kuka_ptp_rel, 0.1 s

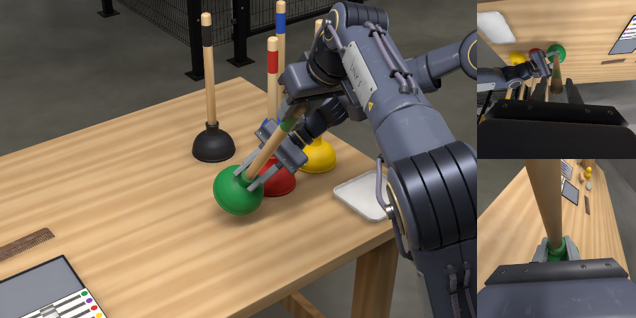R joints -10 46 3 78 44 37 47, 622 47 127, 31 77 -55, 83 6 55, 31. L joints -27 10 12 83 -33 69 -162, 478 73 348, 55 -12 -83, 34 94 9, 37. Torso joints 407. Camera -97 790 869, 59 -59 -56, -72 -69 -3

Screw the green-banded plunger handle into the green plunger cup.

R: GRIP(21.5)
L: PTP_REL {A1 -0.16, A2 -0.39, A3 0.12, A4 -0.19, A5 0.09, A6 0.62, A7 -0.06}
